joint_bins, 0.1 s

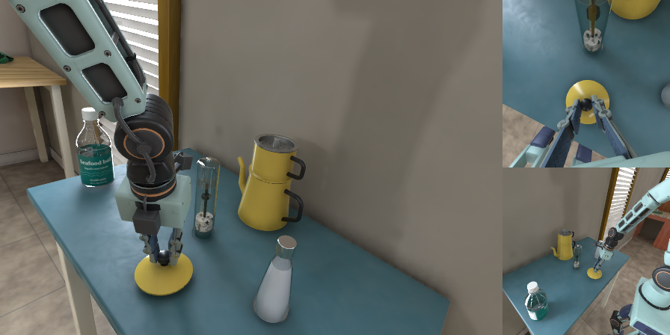R joints 26 12 6 139 25 22 -73, 378 -75 63, 21 12 -97, 49 -87 0, 24. Torso joints 420. Base. Camera 97 -380 468, 79 42 -45, 53 -84 14

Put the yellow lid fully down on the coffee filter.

126 122 125 123 121 138 136 3 128 128 128 128
